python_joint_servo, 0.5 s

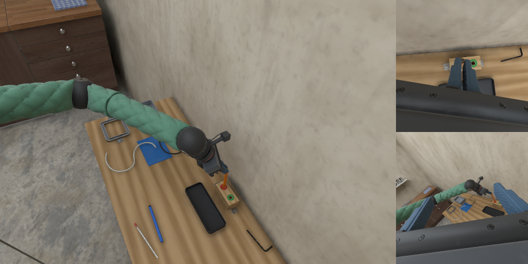R joints 15 36 36 141 -80 77 8, 509 -368 553, 61 79 -7, 75 -60 -28, 110. L joints 62 27 -71 98 -140 75 -131, 881 -12 164, 54 -16 -82, -30 -95 -1, 5. Torso joints 757. Camera 520 -444 956, 34 58 -74, 88 -46 3
right.servo_j([0.257, 0.622, 0.632, 2.456, -1.391, 1.347, 0.141])
right.gripper.move(0.110)
left.servo_j([1.082, 0.472, -1.232, 1.705, -2.448, 1.309, -2.291])
left.gripper.move(0.005)
torso.move(0.757)

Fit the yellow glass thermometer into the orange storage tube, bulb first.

left.gripper.move(0.020)
